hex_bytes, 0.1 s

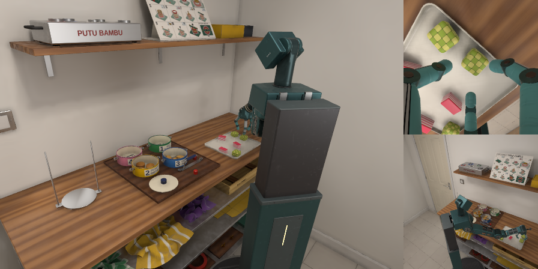R 309 678 1565, 0 100 9, 85 5 -53, 64, tips 0 -40 153, 35 20 153, -35 20 153. Base. Camera 760, 2 42 91, 100 -4 0

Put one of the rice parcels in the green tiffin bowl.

80B80C80180080080091A800800800800800800800800800800800800
